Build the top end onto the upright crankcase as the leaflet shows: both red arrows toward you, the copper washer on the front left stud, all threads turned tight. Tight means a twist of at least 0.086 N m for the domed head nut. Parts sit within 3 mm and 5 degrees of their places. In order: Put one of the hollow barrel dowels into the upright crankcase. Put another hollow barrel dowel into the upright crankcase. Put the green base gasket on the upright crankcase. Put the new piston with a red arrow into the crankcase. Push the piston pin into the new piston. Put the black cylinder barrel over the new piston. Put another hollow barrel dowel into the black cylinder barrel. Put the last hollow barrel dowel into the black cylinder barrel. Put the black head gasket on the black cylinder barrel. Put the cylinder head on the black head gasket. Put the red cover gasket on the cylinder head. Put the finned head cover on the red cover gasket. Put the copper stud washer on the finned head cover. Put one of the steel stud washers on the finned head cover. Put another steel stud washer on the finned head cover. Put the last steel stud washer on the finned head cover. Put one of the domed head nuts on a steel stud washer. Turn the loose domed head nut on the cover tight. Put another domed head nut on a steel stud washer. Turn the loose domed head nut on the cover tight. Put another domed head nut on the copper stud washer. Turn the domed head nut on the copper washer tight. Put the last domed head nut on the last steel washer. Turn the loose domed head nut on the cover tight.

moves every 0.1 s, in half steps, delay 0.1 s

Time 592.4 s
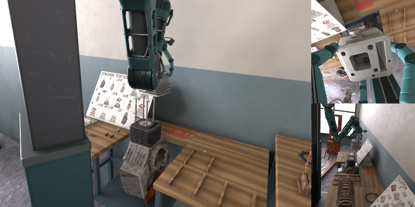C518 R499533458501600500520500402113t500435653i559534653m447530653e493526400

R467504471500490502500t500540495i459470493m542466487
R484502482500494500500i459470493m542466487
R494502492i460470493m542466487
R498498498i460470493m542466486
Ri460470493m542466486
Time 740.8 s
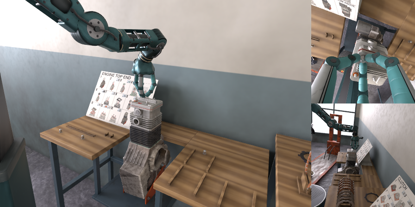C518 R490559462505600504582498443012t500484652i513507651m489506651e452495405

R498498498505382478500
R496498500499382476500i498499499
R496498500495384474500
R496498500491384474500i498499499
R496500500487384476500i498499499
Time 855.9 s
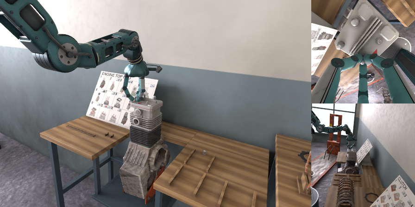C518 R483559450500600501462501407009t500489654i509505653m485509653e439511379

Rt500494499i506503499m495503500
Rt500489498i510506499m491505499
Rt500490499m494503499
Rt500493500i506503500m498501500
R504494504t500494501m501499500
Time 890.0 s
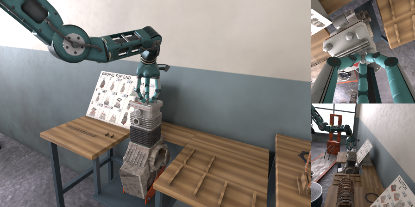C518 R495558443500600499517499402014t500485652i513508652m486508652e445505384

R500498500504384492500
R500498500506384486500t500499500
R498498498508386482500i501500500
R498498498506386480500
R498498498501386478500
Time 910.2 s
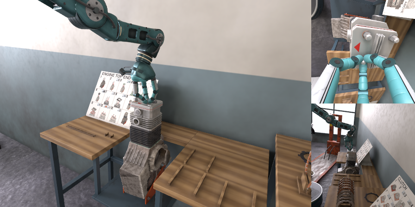C518 R494559443516598515582478552003t500492651i509505652m491505652e452484400

R500500500509614524500i487495492m514493492
R502500500505616524500i486494491m514493491
R502500500501618524500i485494491m515494491
R502502502498620520500i485495491m515494491
R502502502496620518500i485495492m515494492
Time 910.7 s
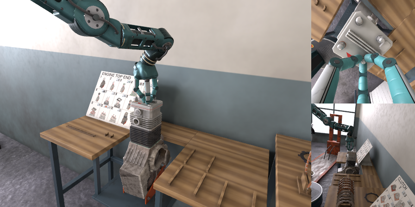C518 R494559443507600505589496454006t500489652i510506652m490506652e455489392

R500502500496618512500i485495492m515494492
R500502500498618506500i485495492m515494492
R498502498500620500500t500510495i485495492m516494491
R498502498500620498500i485495492m516494491
R498502498502620498500i485495492m516494491
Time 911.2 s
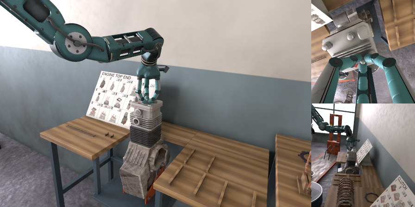C518 R494559443500600499503499400007t500488652i510506652m490506652e446504384

R498502500502612496500i485495492m515495492
R498502500502572496500i485495492m516495492
R500500500500528496500t500511495i488493493m511494493
hold
R500502500500500498500
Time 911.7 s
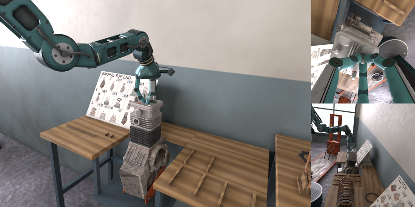C518 R494559443500600500443500418005t500488652i510506652m491505652e437511383

Rt500509495i490494494m510494494
R500500500500498498500t500502499i498499499m502499499
R500500500498488498500t500498500i501501500m499501500
R500500498498450500500t500498500i501501500m499501500
R500498498498410500500t500497500i502501500m497502500
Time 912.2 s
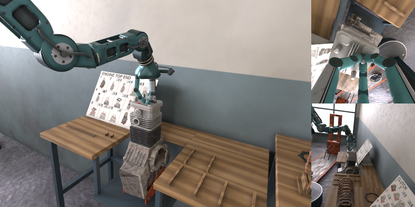C518 R494559443501600500449500414007t500488652i510506652m491505651e437511383

R502498500500386500500t500496500i503501500m496502501
R504498502502382500500m496502501
R504498502502382498500i502501500
R502498500502382496500
R500496500504382490500
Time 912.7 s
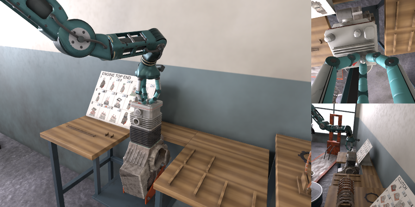C518 R494559443502600500545499411016t500483652i514508652m487508652e448502385

R498496500508382484500
R496498500506382480500
R498498498503382478500m499501500
R498498500499382478500
R498498502493382476500
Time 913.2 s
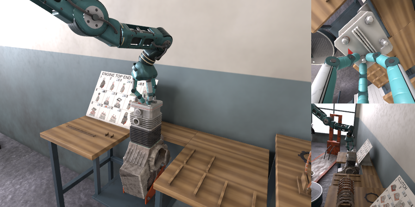C518 R494559442512599512599488495017t500483652i514508652m486508652e455489393

R498498502489384476500
R498498502486386478500
R498500500482386482500
R500500500478384485500
R500500502476384489500
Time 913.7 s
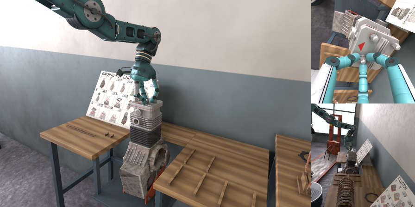C518 R494559443515598516550479584017t500483652i514508652m485508652e451484401

R500500502476392493500
R500500500484430496500
hold
R500500500500496498500
hold
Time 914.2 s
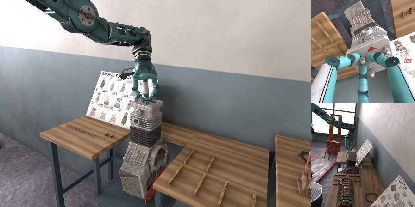C518 R494559443511599511491490599017t500483652i514508652m485508652e445487404

hold
hold
hold
hold
R502500502
hold
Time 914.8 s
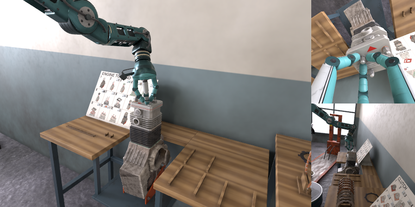C518 R494559443512599511491490599017t500483652i514508652m485508652e445488403

hold
hold
R500502500492464502500t500503500i498499500m502499500
R500502500484430502500t500505500i496498500m504498500
R500504502484428502500t500505500
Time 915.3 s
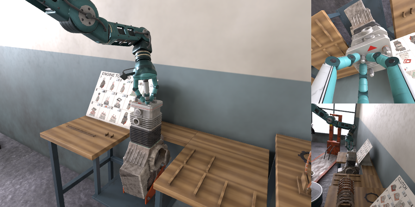C518 R494559443510599510482491598016t500484652i514508652m487508652e445487404

R500504502488448502500t500505500i496498500m503498500
R500504502494468502500t500499500i496498500m499500500
R500504500500490500500t500499500i496498500
R500504500508536498500i495497500
R500502500516580496500
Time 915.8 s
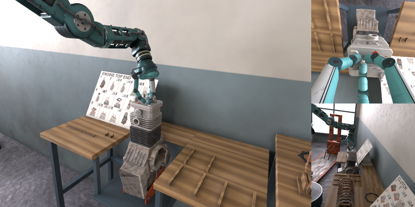C518 R494559443505600505444499583010t500486653i510506653m488507652e442491403

R500500500522604497500t500502499
R502502498524610499500t500506498i494497497m505497498
R502500498524608503500t500509496i491495494m509495495
R502500498522608507500t500509496i489494493m511493494
R502498496520608514500
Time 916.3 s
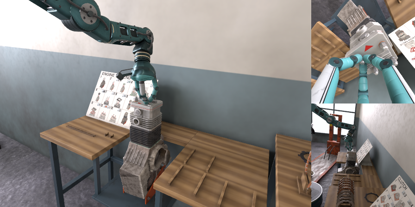C518 R494559443515598515523482596003t500489652i506503652m490506651e447486403

R504498496518608518500
R504498496516608520500
R504498494512608522500
R502500494509608524500i491495494
R502500494505610524500
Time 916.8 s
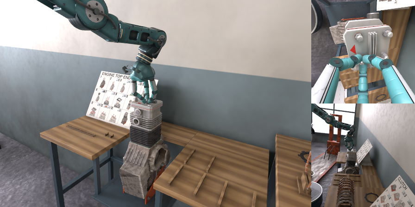C518 R494559444516598515592480533003t500490652i506503652m489506652e454485397

R502502494501608524500
R500502494499608524500
R498502494497610522500
R496504494494610518500
R494504494494612514500
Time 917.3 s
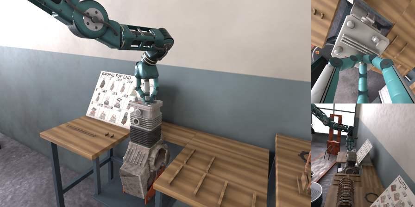C518 R495559444507600504581497442006t500488653i507504652m488507652e454491390

R492504496498604510500i490495494m513493493
R490502500500566506500
R490502502500526502500
R494502500500506500500
hold
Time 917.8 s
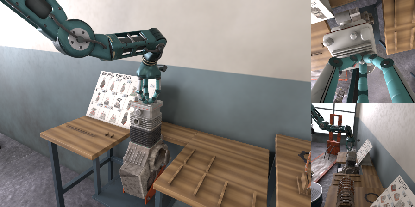C518 R495559443501600500527500404007t500487653i508505653m489507652e448502385

R494502500
R494502500500504502500t500512494i486493492m513493493
R494502500500520502500t500515492i482490488m517491490
R494502500500538502500i481490488m517490489
R494502500500548502500i481490488
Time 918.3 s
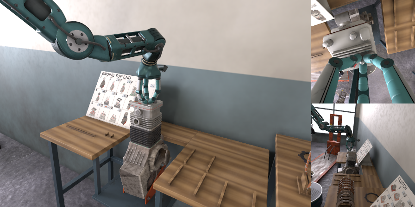C518 R495559443501600500521500402007t500488653i508505653m489506652e446503385

R494502500500550502500i482490488
R494502500500550502500
R494502500500550502500
R494502502500550500500
R494502502500550500500
